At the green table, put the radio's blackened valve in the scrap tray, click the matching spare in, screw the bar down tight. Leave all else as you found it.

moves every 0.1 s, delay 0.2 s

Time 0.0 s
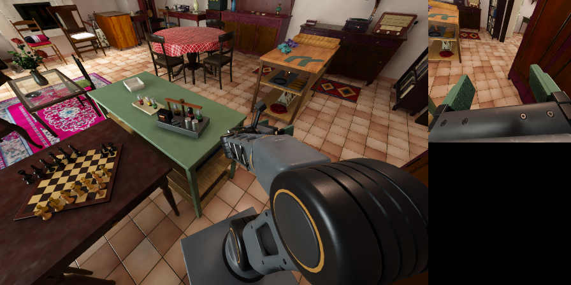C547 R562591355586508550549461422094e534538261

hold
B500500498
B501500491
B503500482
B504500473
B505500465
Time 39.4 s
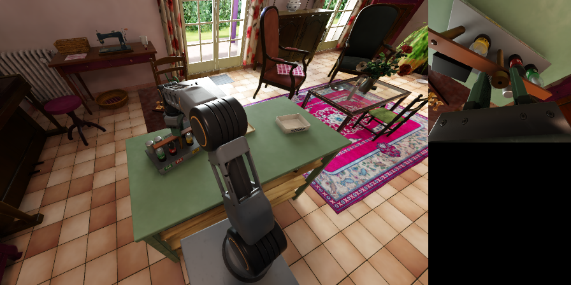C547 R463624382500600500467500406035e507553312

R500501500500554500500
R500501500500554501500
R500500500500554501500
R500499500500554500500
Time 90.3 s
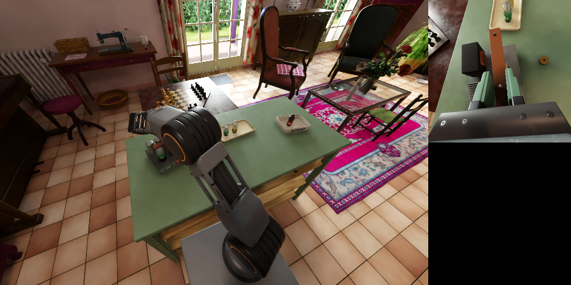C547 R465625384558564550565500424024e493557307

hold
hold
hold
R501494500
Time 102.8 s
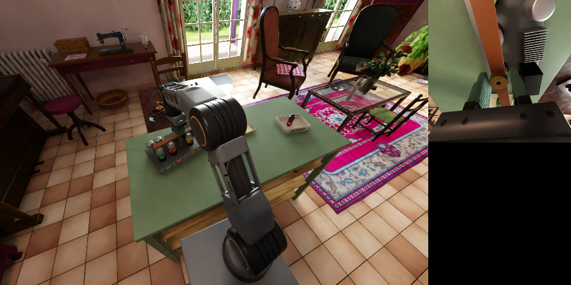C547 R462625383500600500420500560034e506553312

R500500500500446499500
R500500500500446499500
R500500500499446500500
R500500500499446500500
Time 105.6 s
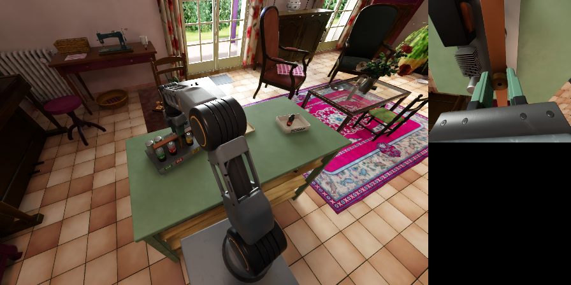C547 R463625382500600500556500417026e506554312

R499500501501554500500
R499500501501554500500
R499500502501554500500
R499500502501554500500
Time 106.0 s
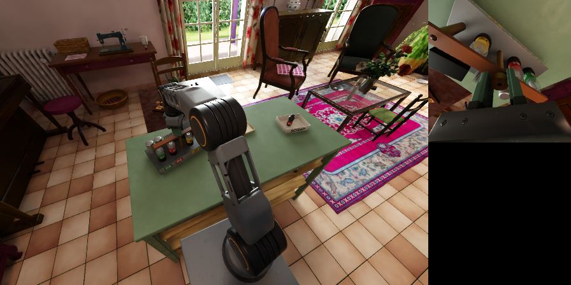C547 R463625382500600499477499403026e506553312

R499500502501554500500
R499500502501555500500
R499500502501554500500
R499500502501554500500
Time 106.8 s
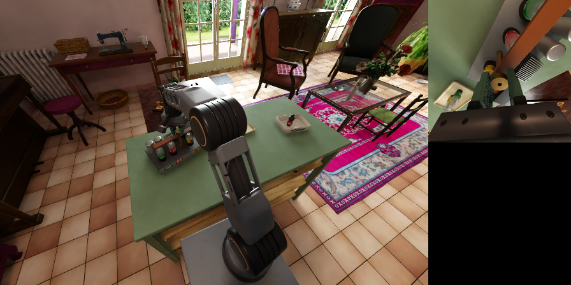C547 R462625382499600500405500532026e506553312

R500500502500554500500
R501500502500554499500
R501500502500554499500
R501500502500555500500
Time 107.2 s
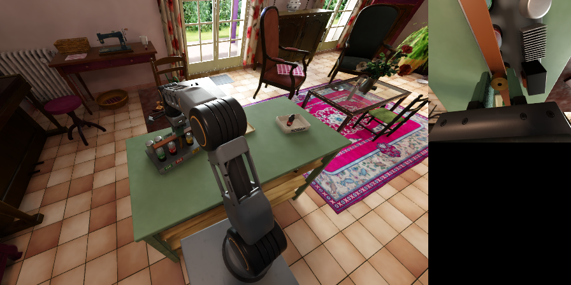C547 R462625382500600500460500592026e506553312

R501500501500554500500
R501500501500554500500
R501500501500551500500
R501500501500531500500
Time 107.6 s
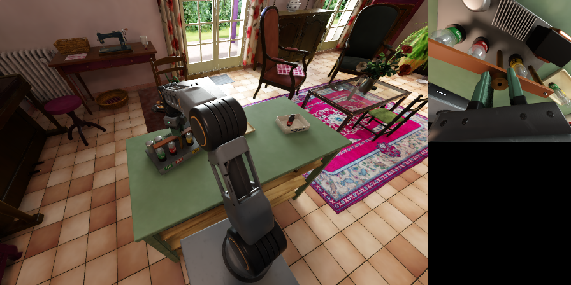C547 R462625382500600500541500591026e506553312

R501500501500510500500
hold
R501500501500500500500
hold
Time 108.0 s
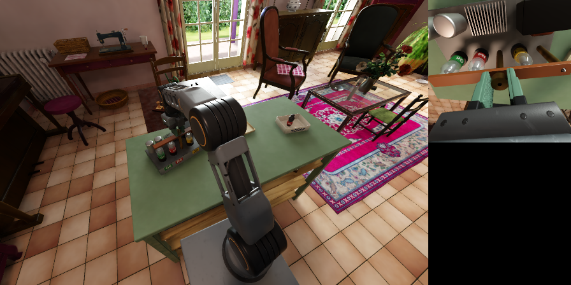C547 R462625382500600500572500569026e506554312

R501500501500499500510
R501500501500498500508
R501500500500493500500
R501500500500474500500
R501500501500455500500
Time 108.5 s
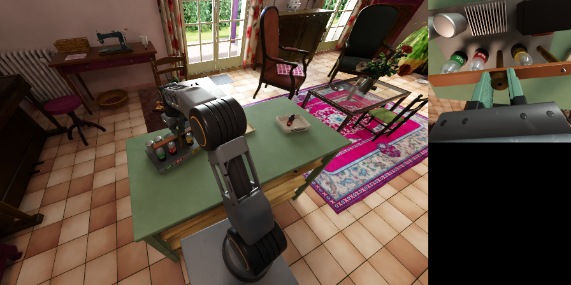C547 R462625382500600500570500572026e506553312

R500499501500447500500
R500500500500445499500
R500500499500445500500
R500500500500446500500
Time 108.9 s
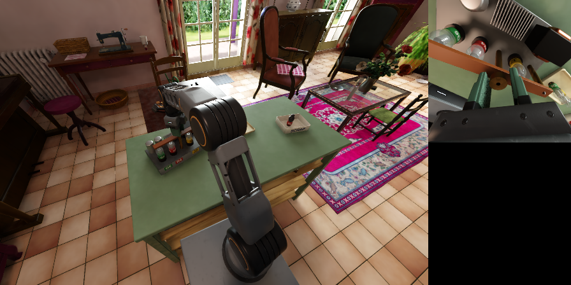C547 R463625383500600500501500600034e506554312

R500500500500446500500
R500500500500446500500
R500500500500446500500
R500500500500446499500
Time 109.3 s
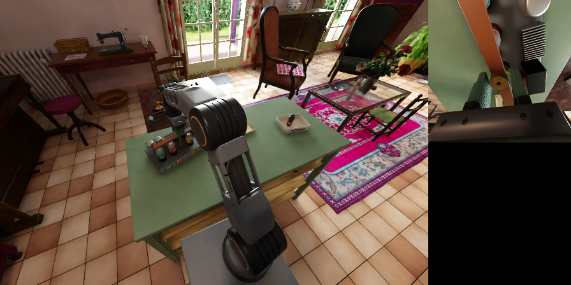C547 R463625382500600500427500568034e506553312

R500500500500446499500
R500500500500445500500
R500500500499445500500
R500500500500446500500
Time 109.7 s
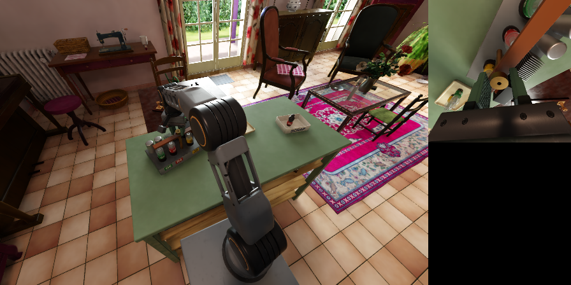C547 R463625382500600500400500492034e506553312

R500500500500446500500
R500499500500446499500
R500500501500446499500
R500500500500446500500
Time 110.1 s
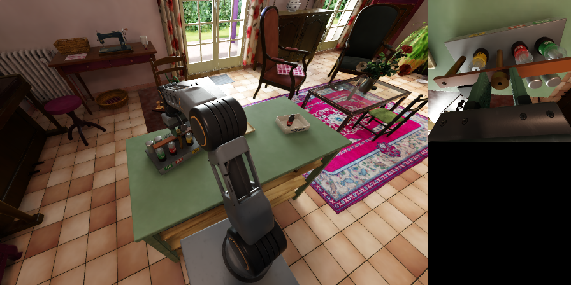C547 R462625382500600500439500421034e506554312

R500500500500446500500
R500500500500446500500
R500500500500446500500
R500500500500446500500
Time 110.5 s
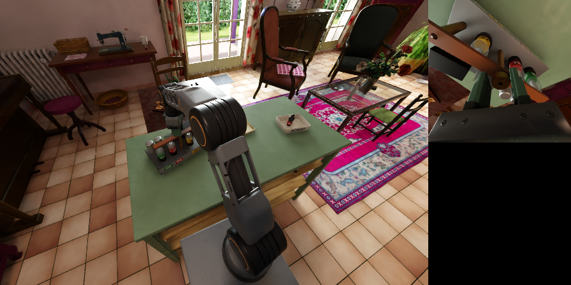C547 R462625383500600500518500402034e506554312

R500500500500446500500
R500500500500445499500
R500500500500446499500
R500500500500446500500
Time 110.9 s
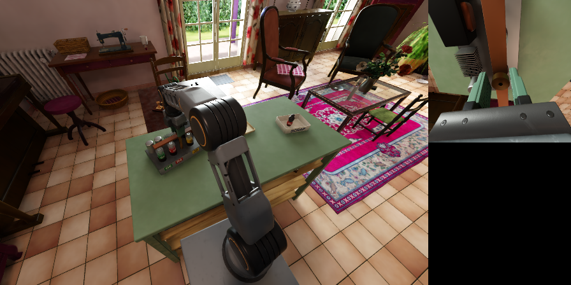C547 R462625383500600500585500447034e506554312

R500500500500446500500
R501499500500450500485
R500500500500471500500
R500500500500496500500
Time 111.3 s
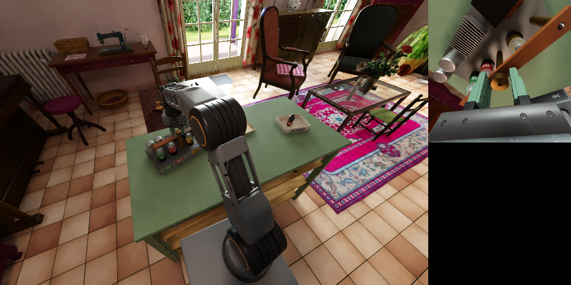C547 R462625383500600500597500525034e506554312

R500500500500524500500
R500500500500545500500
R500500500500553500500
R500500500500554500500
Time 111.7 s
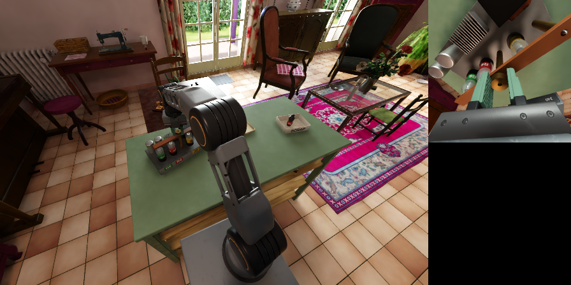C547 R462625383500600500600500496026e506554312

R500500500500554500500
R499500500500554500490
R499500500500554500500
R499500500500554500500
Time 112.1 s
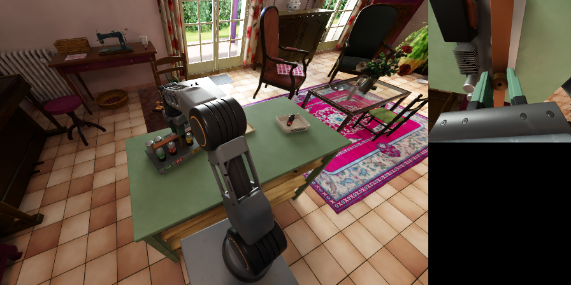C547 R463625382500600500565500424026e506554312

R499500501501554500500
R499500501501554500500
R499500501501555500500
R498500502501555500500
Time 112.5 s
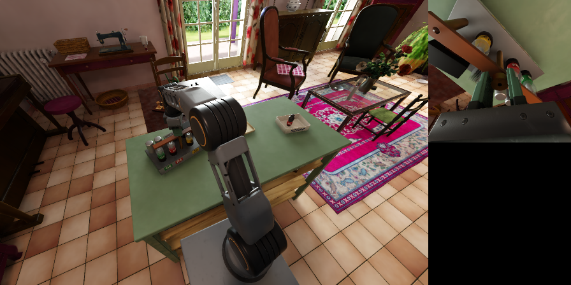C547 R463625382500600499487499401026e506554313

R499500502501554500500
R499500502501554500500
R499500502501554500500
R499500502501554500500
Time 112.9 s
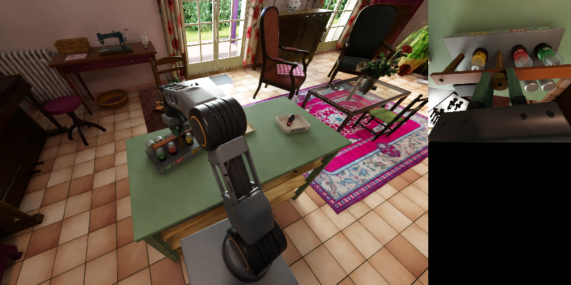C547 R463625382500600499418499443026e506554313

R499500502501554500500
R499500503501554500500
R500500503501554499500
R500500503501555499500
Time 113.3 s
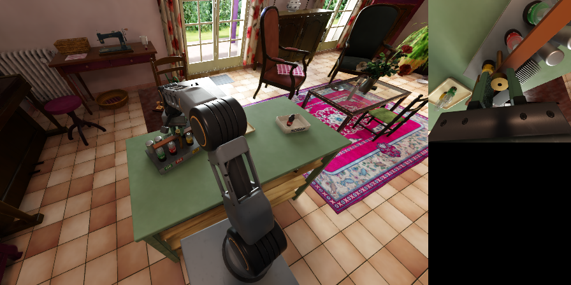C547 R462625382500600499401500512026e506553312

R500500502501554499500
R501500502501554499500
R501500502500554499500
R501500502500554499500
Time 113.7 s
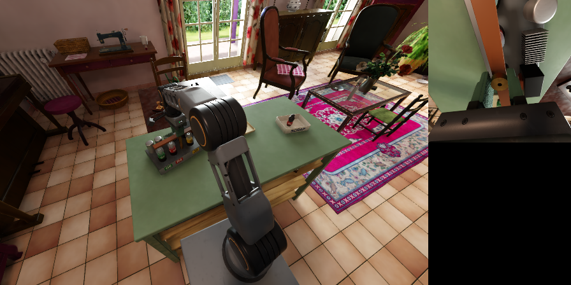C547 R462625382499600500442500582026e506553312

R501500502500555499500
R501500501500554500500
R501500501500554500500
R501500501500551500500
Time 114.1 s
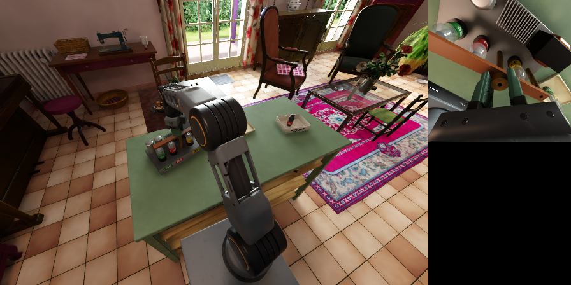C547 R462625382500600500532500595026e506553312

R501500500500531500500
R501500500500510500500
hold
hold
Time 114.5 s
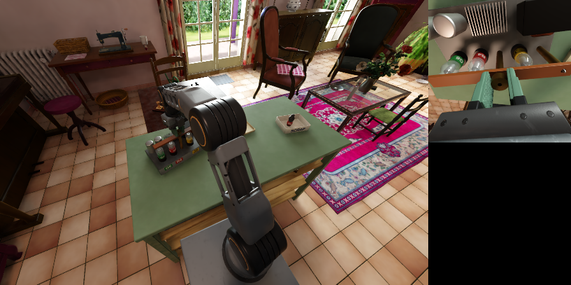C547 R462625382500600500573500569026e506554312

R501500500500498500510
R501500500500493500508
R501500500500474500500
R501500500500455500500
R500499500500446500500
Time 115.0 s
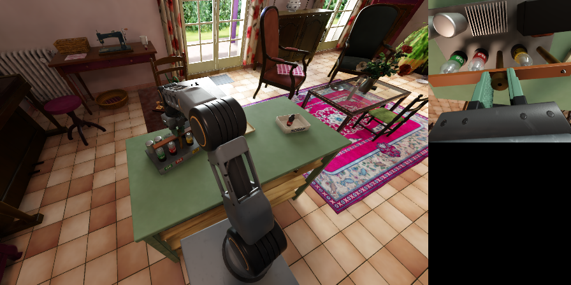C547 R462625382500600500566500575029e506554312

R500499500500445499500
R500500500500446499500
R500500500500446500500
R500500500499445500500
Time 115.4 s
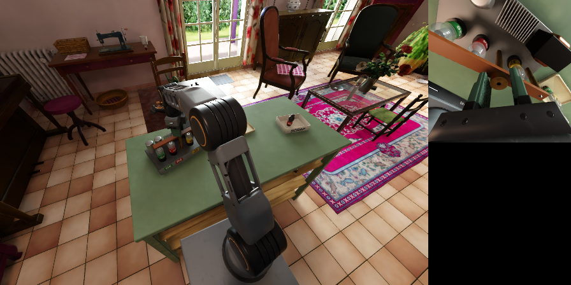C547 R462625382500600500491500600034e506554312

R500500500499446500500
R500500500500446500500
R500500500500446500500
R500500500500446500500
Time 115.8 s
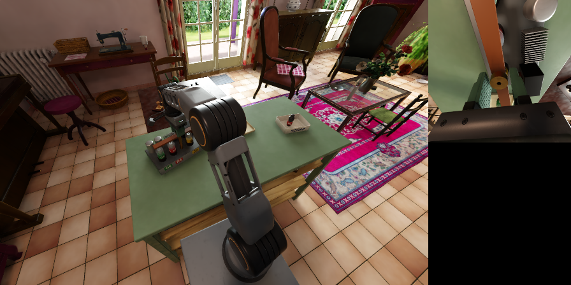C547 R462625382500600500420500560034e506554312

R500500500500446500500
R500500500500446500500
R500500500500446500500
R500500500500446500500
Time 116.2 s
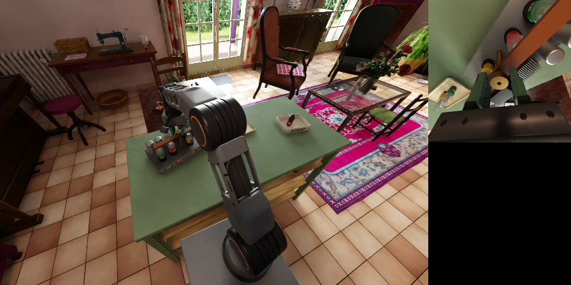C547 R462625382500600500402500481034e506554312

R500500500500446499500
R500500500500446499500
R500500500500446500500
R501500500500446500500
